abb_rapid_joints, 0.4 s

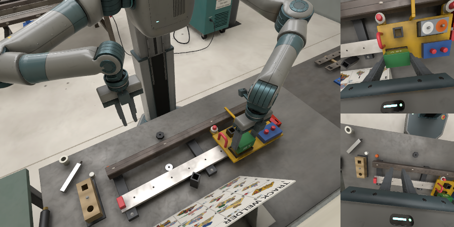R joints 69 71 -70 134 -95 94 -115, 426 -357 258, 0 0 -100, 5 100 0, 28. L joints 81 11 -102 75 85 -74 63, 655 6 117, -1 0 -100, 4 100 0, 80. Torso joints 829. Base. Camera 926 -448 835, -58 30 -76, 51 86 -5
T_ROB_R: MoveAbsJ [69.3,71.0,-70.3,134.0,-95.0,94.5,-115.4], vmax, fine, tool0;
T_ROB_R: g_MoveTo 27.6;
T_ROB_L: MoveAbsJ [81.0,11.2,-102.0,75.3,85.2,-74.4,63.4], vmax, fine, tool0;
T_ROB_L: g_MoveTo 79.7;
Set_torso [829.3];
Set_base [0.0,0.0,0.0];

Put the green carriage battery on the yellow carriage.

T_ROB_R: MoveAbsJ [69.2,71.1,-70.3,134.0,-95.1,94.4,-115.5], vmax, fine, tool0;
T_ROB_L: MoveAbsJ [80.8,11.1,-102.7,75.1,85.1,-73.5,63.1], vmax, fine, tool0;
T_ROB_L: g_MoveTo 69.5;
Set_base [-0.1,0.0,0.0];
